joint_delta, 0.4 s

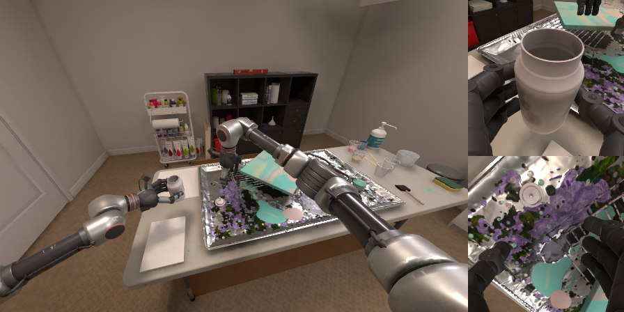R joints 77 15 -59 60 -119 100 -113, 693 -98 192, 12 2 -99, 86 -50 10, 79, tips 0 -49 145, 23 48 147, 0 48 147, -23 48 147. L joints 49 51 -67 111 60 -17 93, 667 137 176, 56 -77 -31, -81 -59 0, 54, tips 0 37 144, 23 -33 146, 0 -35 146, -23 -34 146. Torso joints 541. Base. Camera 138 -17 653, 83 -16 -53, -19 -98 0

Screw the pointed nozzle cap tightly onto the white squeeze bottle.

R492388476292491456430496t500503500i500498500m500498500r500498500 L493476470458523536451485t500474493i500513497m500514497r500514497 B500500500
